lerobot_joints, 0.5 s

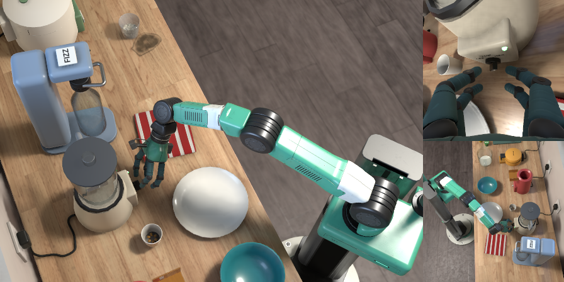R joints 87 63 54 43 66 28, 256 -652 57, 63 -2 -78, -54 -72 -42, 41, tips 18 -28 147, 18 29 146, -18 29 146, -18 -29 146. Torso joints 969. Camera 873 -166 1870, -41 -18 -89, -46 89 3
{"j1.pos": 86.6, "j2.pos": 63.3, "j3.pos": 53.7, "j4.pos": 43.0, "j5.pos": 66.3, "j6.pos": 28.2, "grip.pos": 33, "thumb_x.pos": 18.4, "thumb_y.pos": -28.1, "thumb_z.pos": 146.5, "index_x.pos": 18.4, "index_y.pos": 29.1, "index_z.pos": 146.2, "middle_x.pos": -18.4, "middle_y.pos": 29.1, "middle_z.pos": 146.2, "ring_x.pos": -18.4, "ring_y.pos": -29.1, "ring_z.pos": 146.2, "t1.pos": 969.3}

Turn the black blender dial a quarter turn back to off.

{"j1.pos": 86.2, "j2.pos": 64.6, "j3.pos": 53.6, "j4.pos": 44.4, "j5.pos": 66.1, "j6.pos": 27.9, "grip.pos": 20, "thumb_x.pos": 18.4, "thumb_y.pos": -18.4, "thumb_z.pos": 146.5, "index_x.pos": 18.4, "index_y.pos": 21.6, "index_z.pos": 146.1, "middle_x.pos": -18.4, "middle_y.pos": 21.6, "middle_z.pos": 146.1, "ring_x.pos": -18.4, "ring_y.pos": -21.6, "ring_z.pos": 146.1, "t1.pos": 969.3}
